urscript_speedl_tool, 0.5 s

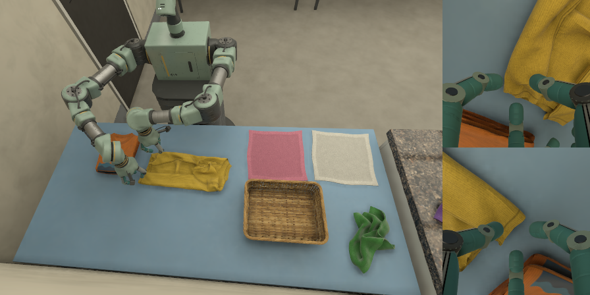R -459 976 421, 0 100 0, -100 0 -1, 34, tips 0 -25 146, 22 13 147, -22 13 146. L -375 955 552, 0 100 0, 76 -1 -65, 35, tips 0 25 147, 22 -13 147, -22 -13 147. Base. Camera 1835, -6 87 49, 100 7 0

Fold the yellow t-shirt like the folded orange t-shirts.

speedl(in_tool([0.000, 0.000, 0.000, 0.00, 0.00, 0.00]), a=5) # right
rq_move(194) # right
set_thumb([0.000, 0.000, 0.000]) # right
set_index([0.000, 0.000, 0.000]) # right
set_middle([0.000, 0.000, 0.000]) # right
speedl(in_tool([-0.035, -0.054, 0.031, -0.01, 0.00, -0.68]), a=5) # left
rq_move(192) # left
set_thumb([0.000, 0.000, 0.000]) # left
set_index([0.000, 0.000, 0.000]) # left
set_middle([0.000, 0.000, 0.000]) # left
set_base([0.000, 0.000, 0.000])
